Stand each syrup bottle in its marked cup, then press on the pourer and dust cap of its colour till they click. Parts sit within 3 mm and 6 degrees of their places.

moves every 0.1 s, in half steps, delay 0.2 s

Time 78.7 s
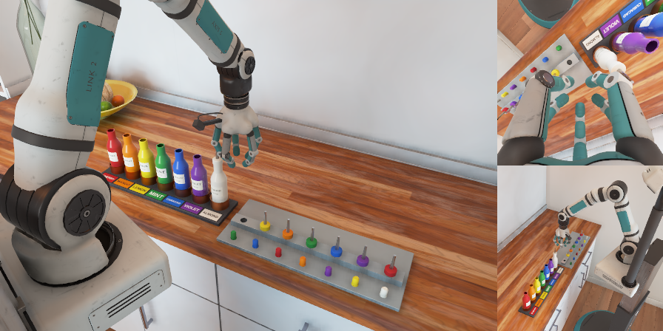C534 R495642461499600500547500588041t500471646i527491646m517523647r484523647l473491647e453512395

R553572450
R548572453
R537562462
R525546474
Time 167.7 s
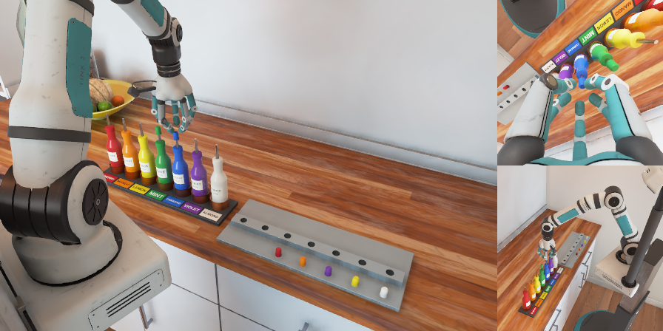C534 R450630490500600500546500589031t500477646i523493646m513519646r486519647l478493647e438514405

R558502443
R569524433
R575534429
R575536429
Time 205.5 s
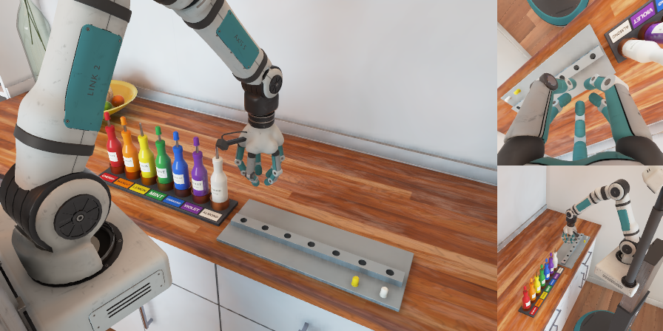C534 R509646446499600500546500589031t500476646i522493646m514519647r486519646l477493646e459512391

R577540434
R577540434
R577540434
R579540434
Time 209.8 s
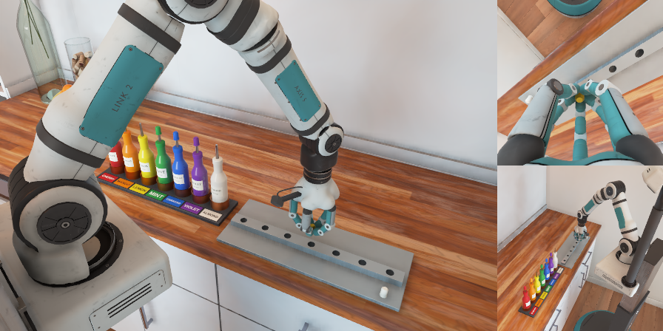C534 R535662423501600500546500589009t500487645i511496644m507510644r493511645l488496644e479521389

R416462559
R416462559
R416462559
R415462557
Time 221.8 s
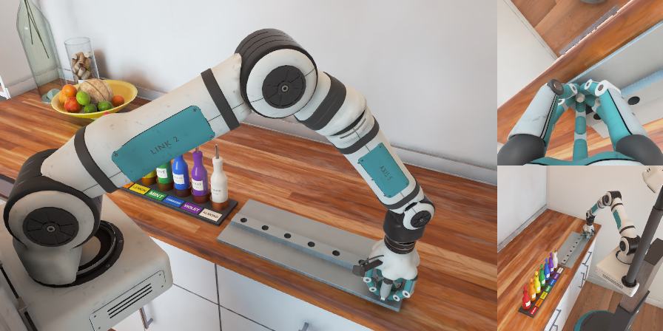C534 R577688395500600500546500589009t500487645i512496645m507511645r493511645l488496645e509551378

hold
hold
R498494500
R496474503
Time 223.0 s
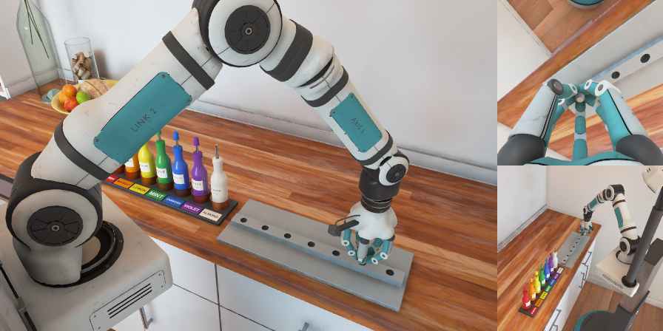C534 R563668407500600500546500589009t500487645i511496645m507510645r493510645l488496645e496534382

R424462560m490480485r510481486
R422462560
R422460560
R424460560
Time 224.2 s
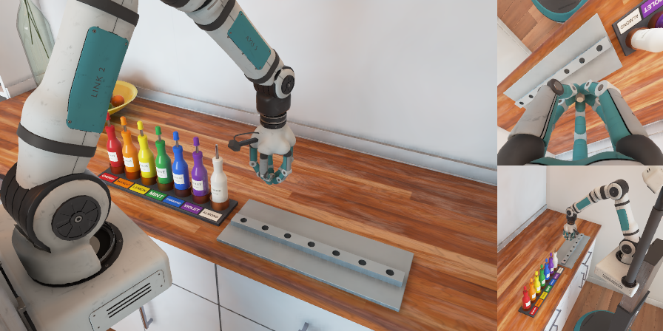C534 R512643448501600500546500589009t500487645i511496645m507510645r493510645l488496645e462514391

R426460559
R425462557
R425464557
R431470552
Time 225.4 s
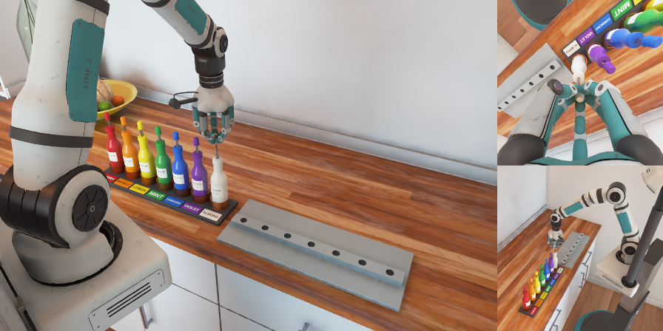C534 R478633476500600500546500589009t500487645i511496645m507510645r493510645l488496645e447512398

hold
R501498496
R503498493
hold
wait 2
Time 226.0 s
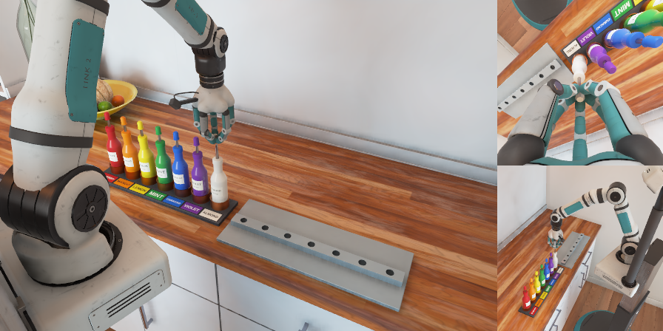C534 R478633476500600500546500589009t500487645i511496646m507510645r493510645l488496645e447512398

R500504498
R500510498t500518488r508480487l521507485
R500518498
R499524496
R499530496
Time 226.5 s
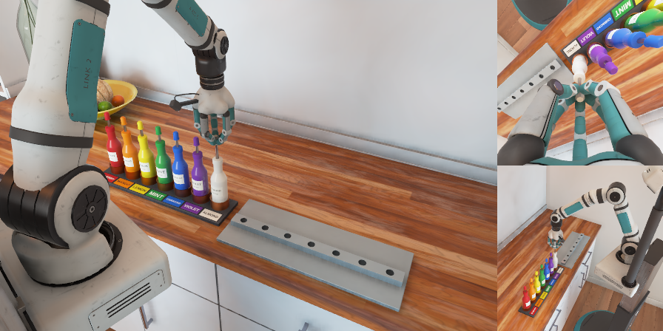C534 R478634476500600500546500589009t500487645i511496646m507510645r493510645l488496645e447512399

R499530496
R499530496
R499538494
R499536496t500515491i478508484m487482485r514482485l522507485
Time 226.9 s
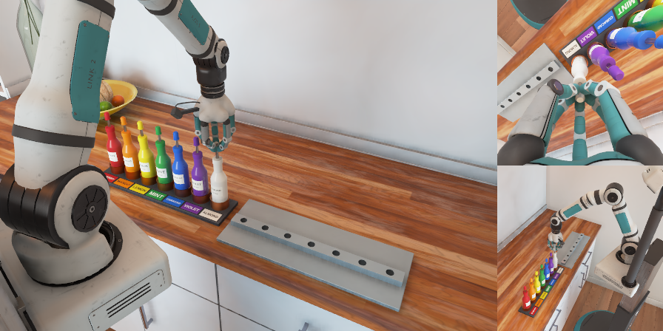C534 R478640476500600501546499589009t500487645i511496646m507510645r492510645l489496645e448514402

R499532496
R500520498
R499506496
R499492496
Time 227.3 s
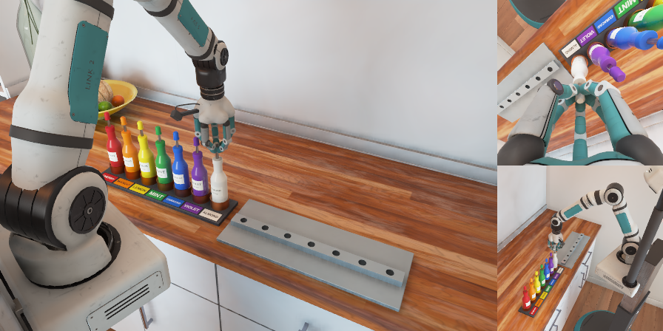C534 R478640476501600501546499589008t500488645i511496645m506510645r493510645l489496645e449514402

R499480496
R499478496
R501484496
hold
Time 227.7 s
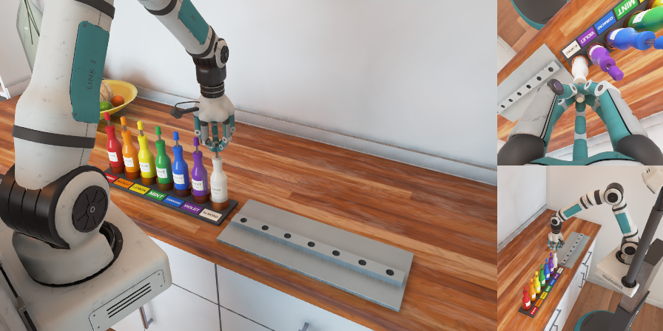C534 R478639476500600500546500589009t500487645i511496645m506510645r493511645l488496645e448514401

hold
R500496498
hold
R499498496
R499508496
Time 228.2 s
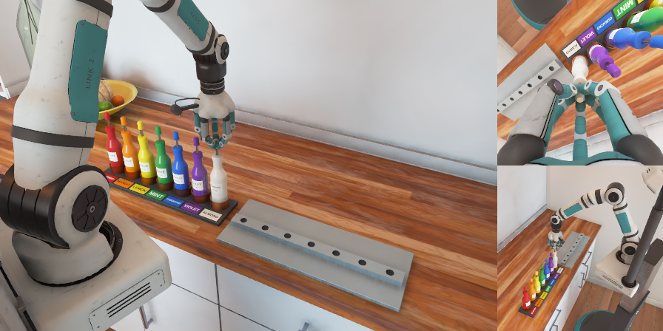C534 R478637476500600500546500589009t500487645i511496645m506510645r493511645l488496645e448513400

R499518496t500512493i483506488m490485489r510485489l517506488
R500516498t500504498i494502497m497495497r504495497l506502497
Rt500499500i501500500m500501500r500501500l499500500
R499502496
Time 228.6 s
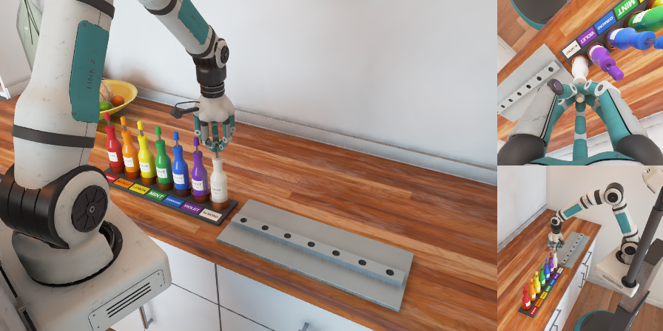C534 R478640476500600500546500589009t500487645i511496645m506511645r493511645l488496645e448514401

Rt500499500m500500499r500500499
Ri500500499m500500499r500500499l499500499
Rt500497500i502499500m502502500r498502500l497499500
Rt500492500i509497500m505506500r495506500l492497500
R499490496t500491500i511497500m506507501r494507501l491497501
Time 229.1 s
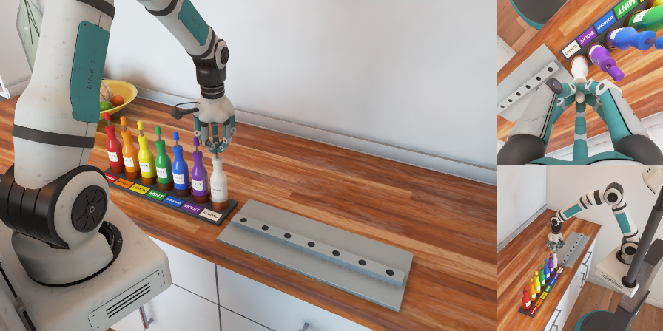C534 R478640476500600500546500589013t500485646i513495646m508512645r492512645l486495646e448514401

R499466496t500494501i507498501l494498501
R499442492t500498501r498503501
R494422485m501501501
R486422472
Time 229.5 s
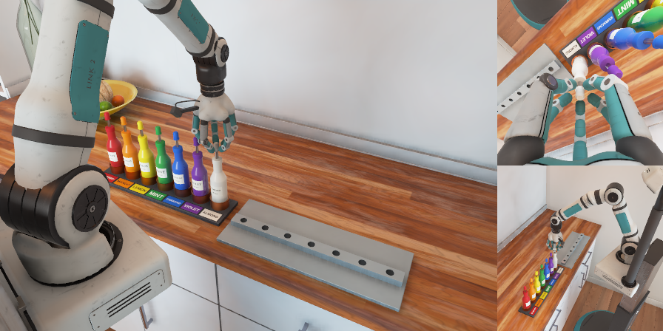C534 R478637476500600500546500589029t500477646i522492646m513518646r487518646l478493646e448513400

R477440451
R466462432
R458478417
R460488417
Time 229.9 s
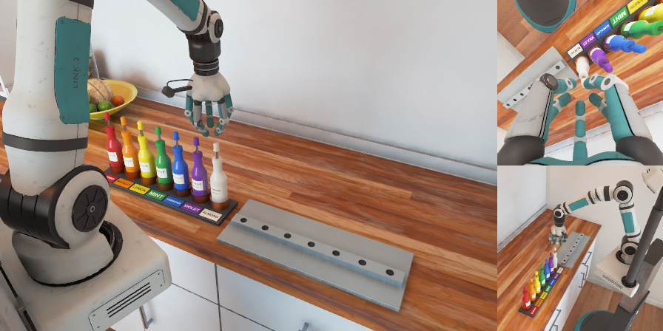C534 R474621468500600500546499589031t500476647i522492647m514519647r487519646l478493646e441506384

R468494432
R477496455
R491498479
hold
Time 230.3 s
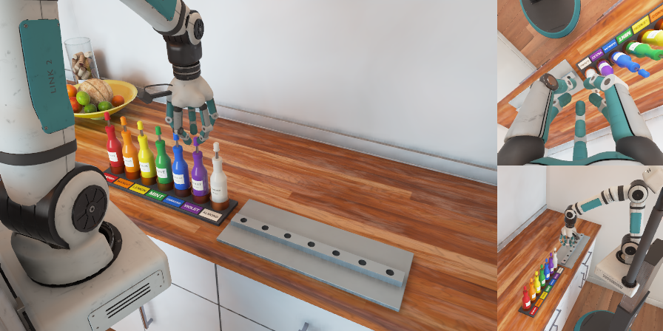C534 R467619454500600501546499589031t500476647i522492647m514519647r487519646l478493646e436503372

hold
hold
hold
hold
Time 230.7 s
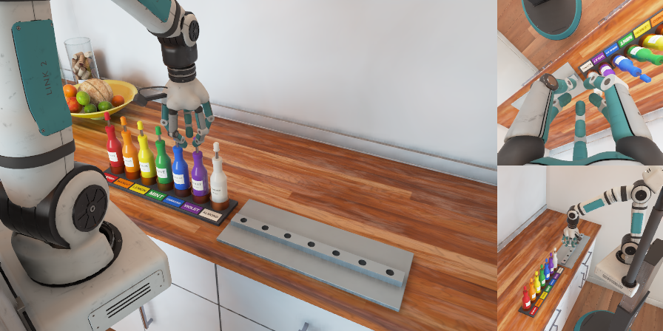C534 R465619452500600500546500589031t500476647i522492647m514519647r487519646l478493646e435503370

hold
hold
hold
hold
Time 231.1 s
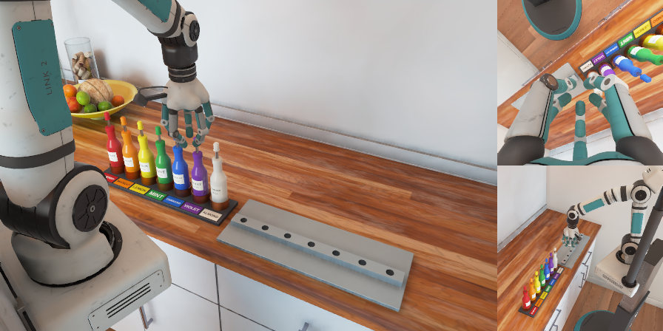C534 R465619452500600500546500589031t500476647i522492647m514519647r487519646l478493646e435503370

hold
hold
hold
hold
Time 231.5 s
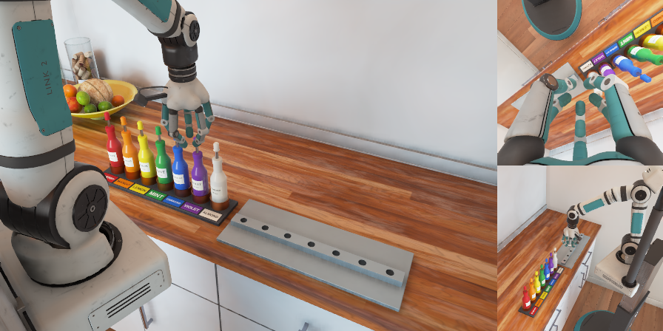C534 R465619452500600500546500589031t500476647i522492647m514519647r487519646l478493646e435503370

done
